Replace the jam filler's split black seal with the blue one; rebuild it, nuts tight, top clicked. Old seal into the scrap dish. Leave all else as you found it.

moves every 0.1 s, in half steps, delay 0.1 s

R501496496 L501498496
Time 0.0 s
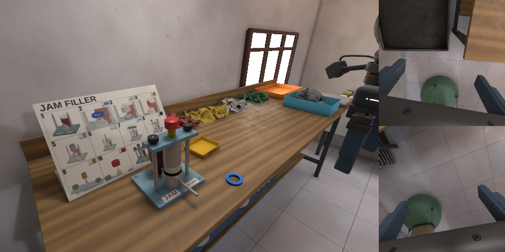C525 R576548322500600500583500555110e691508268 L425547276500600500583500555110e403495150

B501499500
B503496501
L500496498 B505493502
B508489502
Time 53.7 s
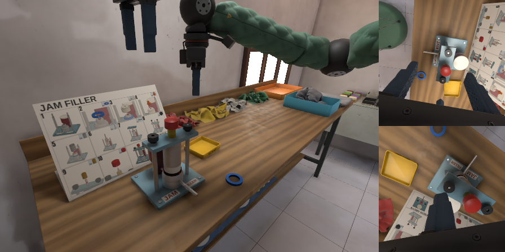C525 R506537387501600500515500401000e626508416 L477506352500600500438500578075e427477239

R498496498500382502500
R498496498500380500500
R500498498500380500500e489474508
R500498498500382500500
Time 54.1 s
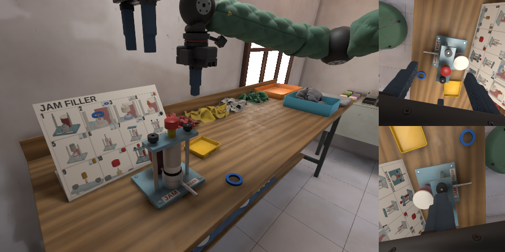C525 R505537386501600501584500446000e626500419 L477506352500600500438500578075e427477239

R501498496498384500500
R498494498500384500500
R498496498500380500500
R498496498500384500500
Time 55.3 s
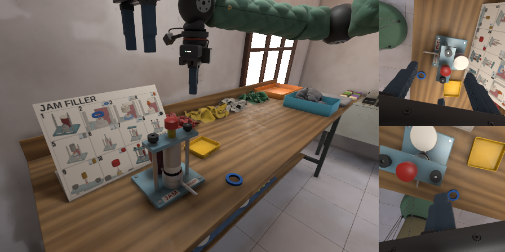C525 R504536386499600501530500596000e625486424 L477506352500600500438500578075e427477239

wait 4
R504498501
hold
hold
hold
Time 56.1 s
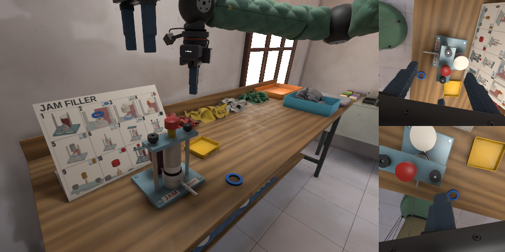C525 R504536386499600501530500595000e625486424 L477506352500600500438500578075e427477239

R506498501500518500539
R512500504500538500500 L502498500500502500464
R519502509500564500500 L502506502500518500500
R524502514500584500500e515530494 L503518505500538500500
R528502514500600500500 L505532507500566500500
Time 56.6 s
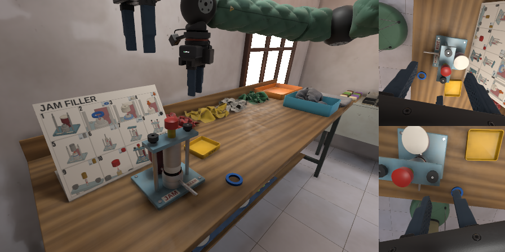C525 R507537387500600501559500581039e629489423 L476507352500600500444500583058e427478239

R530504515500608500500 L504544511500590500500
R528504516500608500500 L504552513500604500500e504512511
R530506517500612500500 L504558513500612500500e504512511
R528504516500612500500 L502556512502614500500e504512511
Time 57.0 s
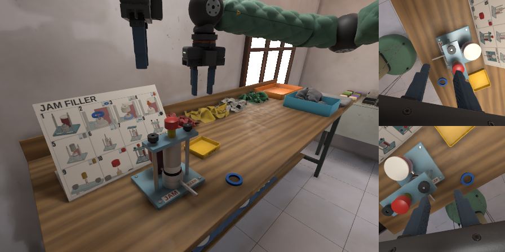C525 R512538391500600501598500518039e635494422 L477517354500600500506500600039e427480240

R528504514500610502500 L503556510500614500500e506512515
R528502516500612502500 L503558508500616500500e506512515
R530502517500612500500 L504558511500616500500e506512515
R530504517500612500500 L504558511500616500500e506514515
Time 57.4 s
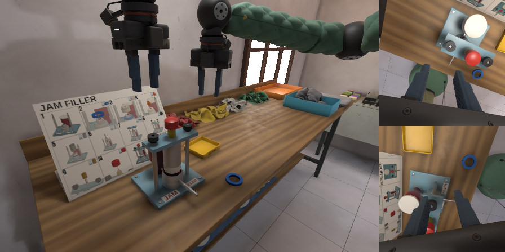C525 R518539395500600500582500442039e641500421 L477530357500600500577500564039e428482241

R528504516500608500500 L503556510500614500500e507512519
R528504514500604500500 L503556510500614500500e507510521
R525502512500596500500 L503556510500614500500e507510521
R519500509500576500500 L503558510500612500500e507510521
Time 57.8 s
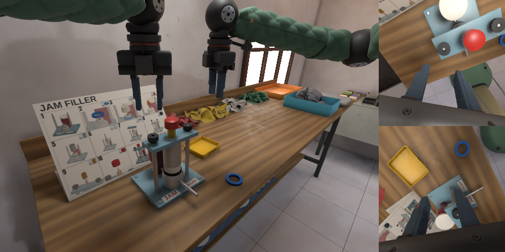C525 R524541398500600500519500402039e647505419 L478542360500600499599500488039e429483243

R513500506500552500500 L503556510500612500500e509512524
R508498501502528500500 L501552510502608500500e508508525
R502498498502510500500 L501546508502596500500e507506521
L499534504500570500500
